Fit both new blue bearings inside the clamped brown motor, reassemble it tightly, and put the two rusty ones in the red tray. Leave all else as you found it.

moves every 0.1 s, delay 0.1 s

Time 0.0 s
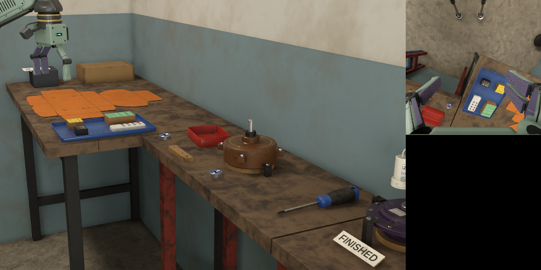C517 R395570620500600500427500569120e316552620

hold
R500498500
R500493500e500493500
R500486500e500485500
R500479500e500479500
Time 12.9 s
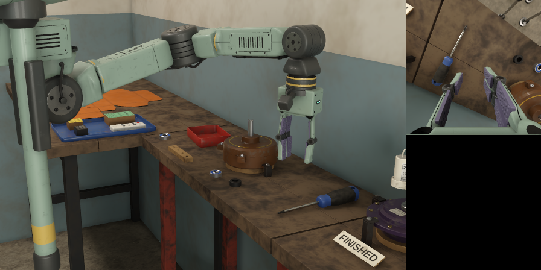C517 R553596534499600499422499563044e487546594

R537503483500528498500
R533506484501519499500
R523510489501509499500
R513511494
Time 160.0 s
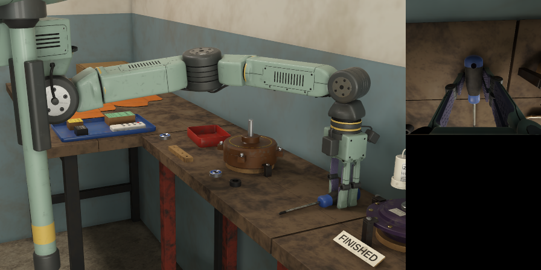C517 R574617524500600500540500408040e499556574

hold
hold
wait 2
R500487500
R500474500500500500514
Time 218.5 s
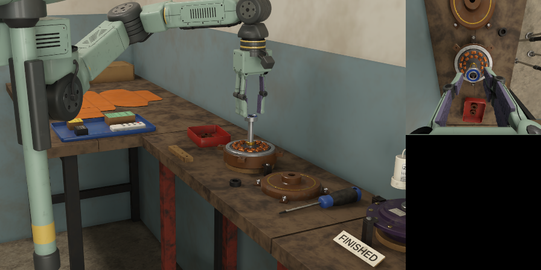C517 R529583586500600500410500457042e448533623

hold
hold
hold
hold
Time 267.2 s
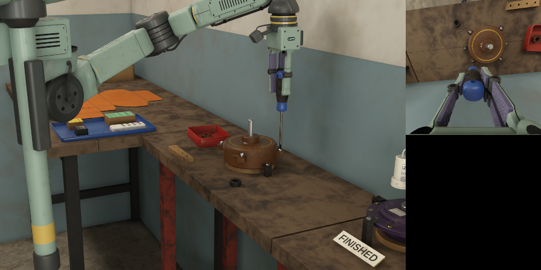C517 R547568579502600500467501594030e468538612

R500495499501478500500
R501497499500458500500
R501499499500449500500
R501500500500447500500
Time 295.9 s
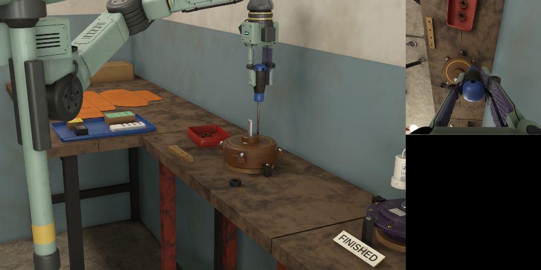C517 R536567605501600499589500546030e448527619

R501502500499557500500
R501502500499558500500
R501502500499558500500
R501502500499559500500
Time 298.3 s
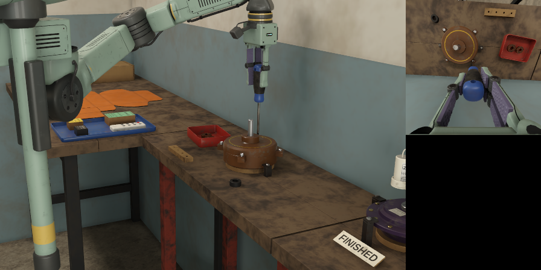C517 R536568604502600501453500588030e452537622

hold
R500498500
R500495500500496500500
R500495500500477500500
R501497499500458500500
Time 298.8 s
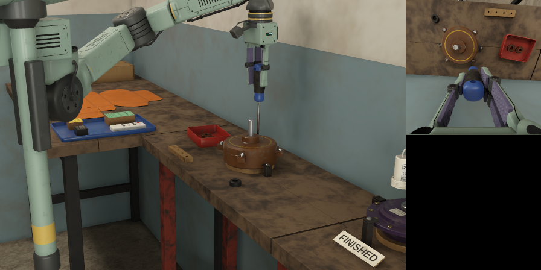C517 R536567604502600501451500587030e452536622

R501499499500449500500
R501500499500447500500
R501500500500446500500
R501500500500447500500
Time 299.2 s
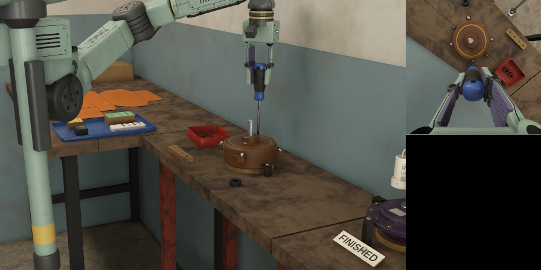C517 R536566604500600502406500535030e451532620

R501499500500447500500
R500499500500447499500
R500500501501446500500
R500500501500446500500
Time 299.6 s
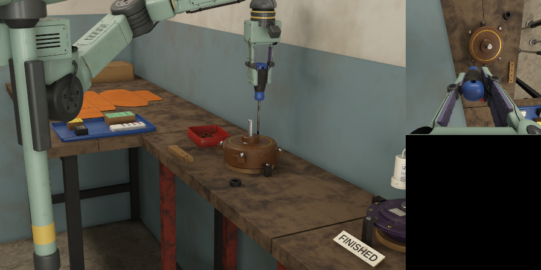C517 R536566604499600502409500458030e451527618

R501500501500446500500e502497498
R501500501500447500500
R500500500500447500500e500501500
R500499500500446500500e500502501
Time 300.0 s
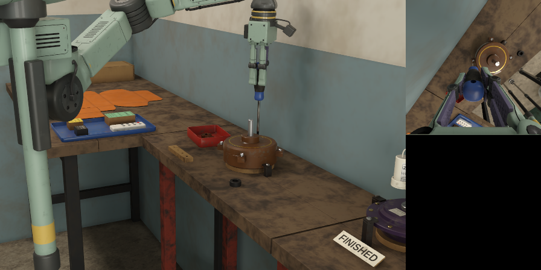C517 R537566604498600500466500406030e451525617

R500499501500447500500
R500500501500451500500e499502502
R500503500500468500500
R500506500500492500500
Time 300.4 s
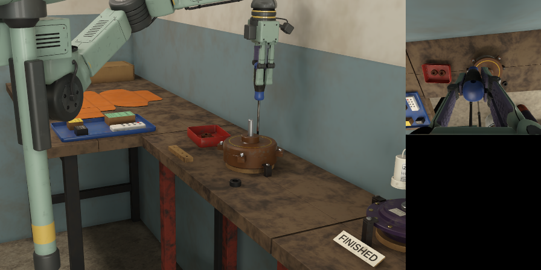C517 R537566604498600499542500409030e450525617

R500504500500521500500
R500502499500542500500
R500501499500552500500
R500501499500555500500
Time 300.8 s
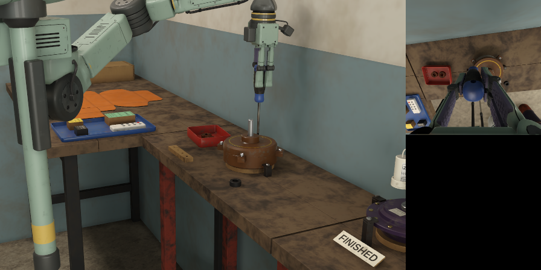C517 R537568604498600500522500402030e451528618

R500502500500555500500
R500502500500554500500
R499502500500554500500
R499501500500554500500
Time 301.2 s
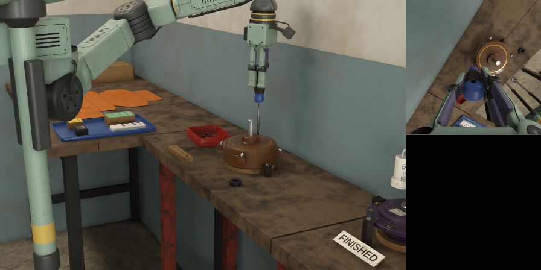C517 R537568604499600501444500417030e453532620

R499501500500554500500
R500501500500555500500
R500501500500555500500e498500501
R500501500500555500500e495495500
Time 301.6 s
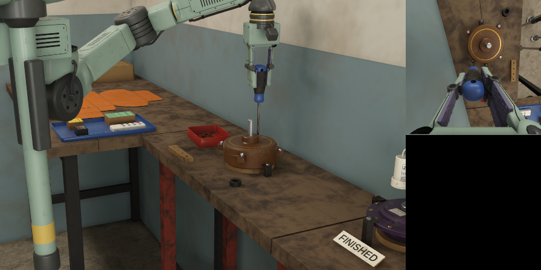C517 R536568604500600502401500483030e453536621

R499502500500555500500
R499502500500553500500
R500502500500534500500
R500502500500513500500
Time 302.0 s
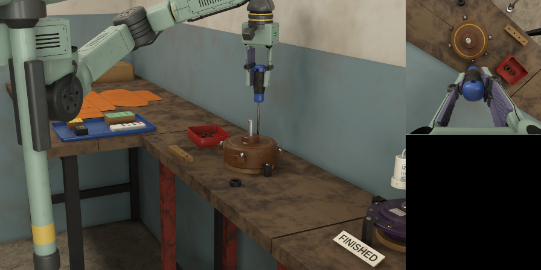C517 R536568604501600502418500558030e452537622

hold
hold
R500489500
R501477500500498500500
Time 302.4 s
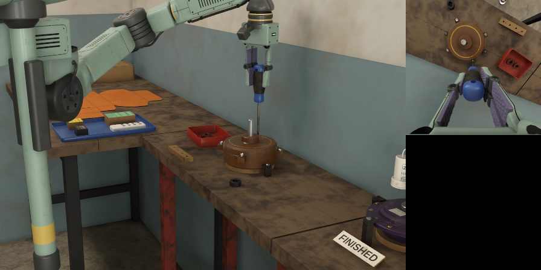C517 R536568604501600502425500566030e452537622

R500471499500479500500
R497478497501458500500
R493496497501447500500
R486501494500445500500
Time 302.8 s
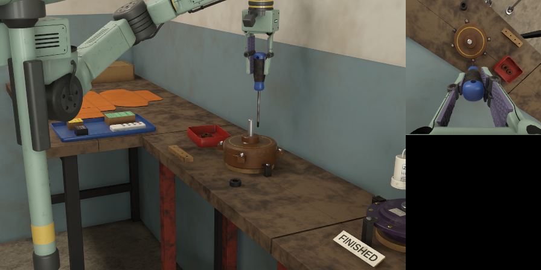C517 R536559603501600502408500540030e453531619

R473499488500447500500
R464499484500447500500
R461499483499447500500
R461500483499446500500e465486504
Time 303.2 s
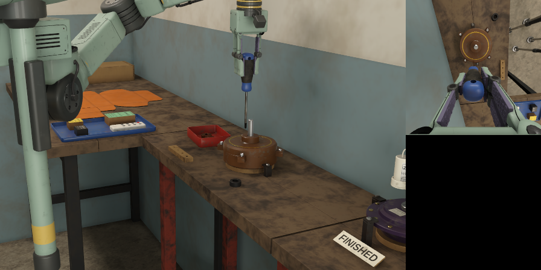C517 R525559599500600503408501461030e443525621

R469500486499446500500e477498506
R479500491499446501500e486502505
R490500496499446501500e495504504
R497499499500446500500e498501501
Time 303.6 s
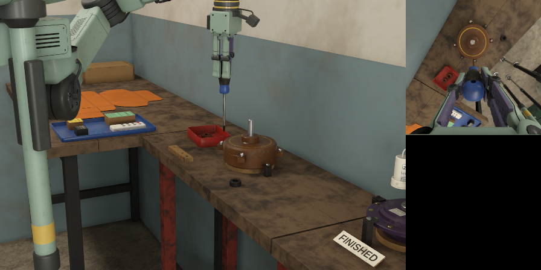C517 R512560593499600501465500406030e431522623

R499500501500446500500e499500500
R500500501500447500500e499502501
R500500501500446500500e497499500
R500500501500446500500e498501501
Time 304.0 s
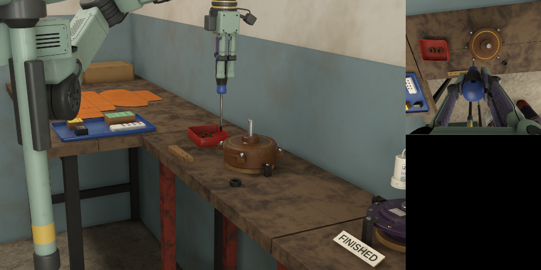C517 R511559593498600499543500410030e431523623

R499499501500446500500e497500501
R499500500500447500500e497500501
R499504500500445500500e496502502
R499509500500446500500e497505503
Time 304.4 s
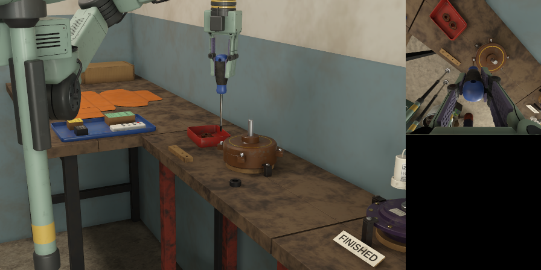C517 R511559593499600498595500469030e429523623

R499511500500447500500e498507504
R500510500500449500500e495500501
R500505500500468500500
R499501500500488500500
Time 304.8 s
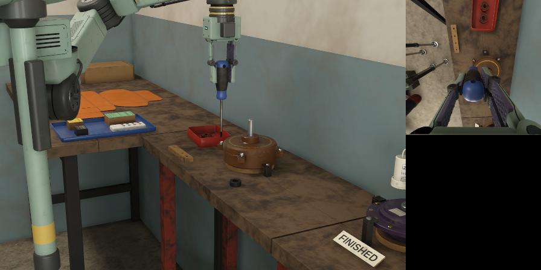C517 R511564593501600498589500546030e428524624

hold
R500500500
hold
R501502499
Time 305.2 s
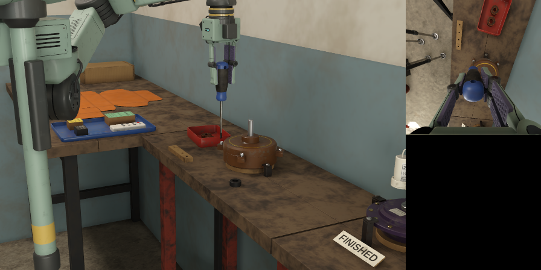C517 R510564593501600498584500555030e427523624

R501505499
R501506499
R500505500500504500500
R500504500500523500500
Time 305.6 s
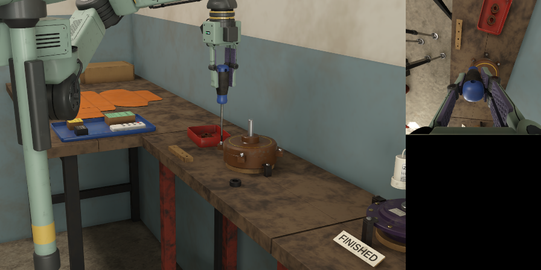C517 R511566593501600498584500554030e427524624

R501503500500544500500
R501503500500555500500
R501502500500556500500e514526508
R501502500499557500500e509516505
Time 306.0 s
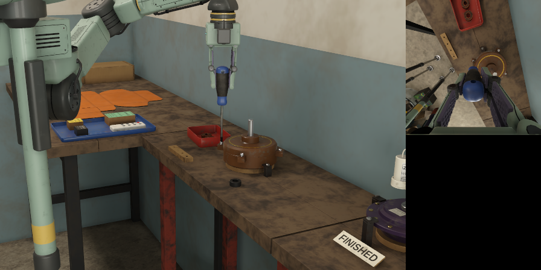C517 R511567593500600499600500493030e430530627

R501502500499557500500e506506501
R500502500500556500500e501499499
R500502499500556500500e503503500
R501502499500557500500e502501500
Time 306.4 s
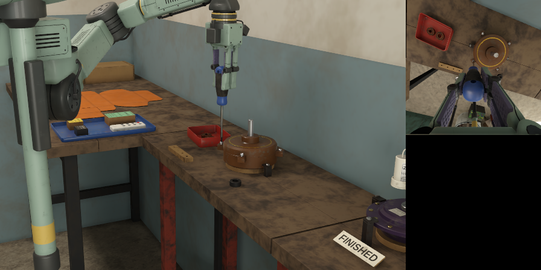C517 R511567592499600499560500420030e433534628

R501502499500556501500e502499499
R500502500500556501500e500498499
R500502500500557500500e501501500
R500502500500556500500e501500500
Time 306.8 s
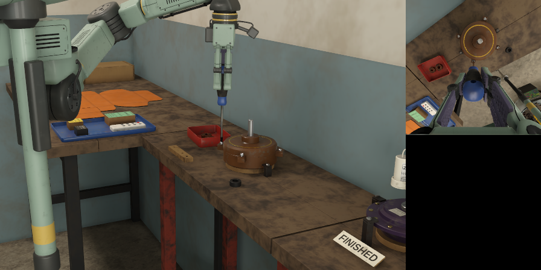C517 R511567592498600500481500402030e434534627

R500502499500556500500e499497499
R500502499500558500500e499500500
R499502500500556500500e499501501
R499502500500556500500e499503502
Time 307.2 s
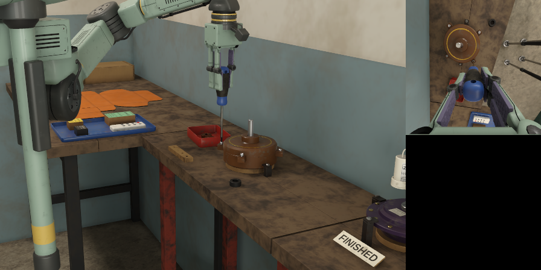C517 R511567592499600502414500449030e434534627

R499502500500557500500e497498500
R500502500500556500500e499502501
R500502500500556500500e498501501
R500502501500556500500e498502501
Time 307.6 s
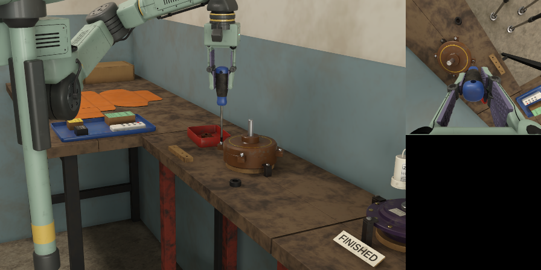C517 R511567592501600502404500530030e433534628

R499502501500558500500e496500501
R500502501500556500500e498505502
R500502501500552500500e497501501
R500502500500533500500
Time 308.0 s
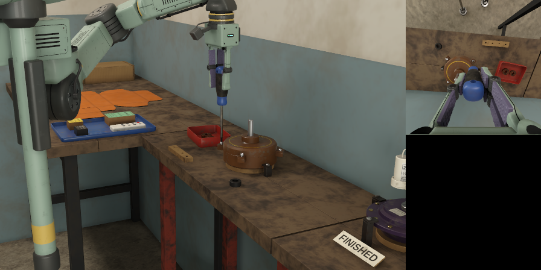C517 R511567592501600501459500591030e432535628

hold
hold
hold
R500498500
R500495500500496500500
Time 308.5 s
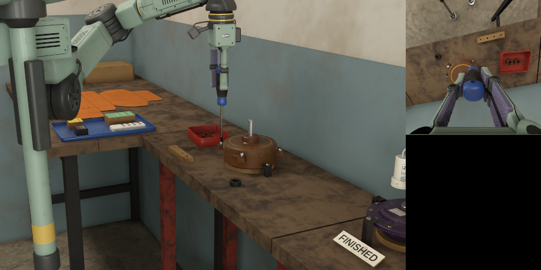C517 R511567592502600501477500597030e432535628

R500495500500476500500e494485495
R500498500500454500500e490477492
R501499499500443499500
R501500499500442499500e496487495
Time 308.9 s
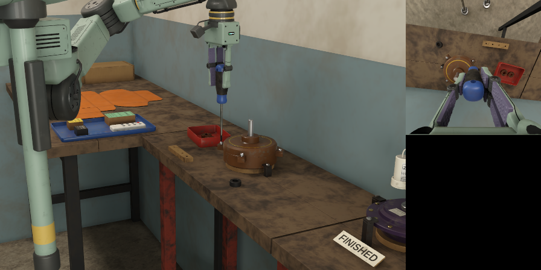C517 R511566592501600501437500578030e430529626

R501500500500442500500e501492496
R501500500500443500500e502497498
R501499500500441500500e504502500
R500500500500442500500e502499499
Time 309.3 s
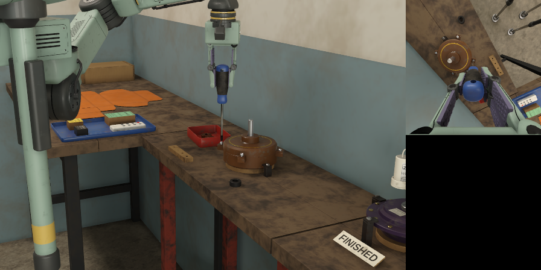C517 R511566592500600502400500502030e429525624

R501500501500443500500e502500500
R501500501500443500500e501499499
R501500500500443500500e500499499
R500500500500441500500e500500500
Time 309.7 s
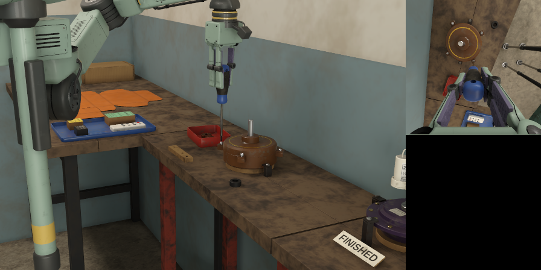C517 R511566592498600501433500426030e431525624

R500499500500441500500e500501501
R500499501500442500500e500502501
R500500501500441500500e499501501
R500500501500441500500e498500500
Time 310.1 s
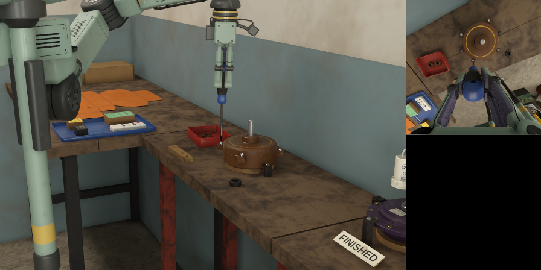C517 R511566592498600499513500401030e431525624

R500500501501442500500e499503502
R499500501501443500500e498501501
R499500500500442500500e496499501
R499500500500441500500e498503502
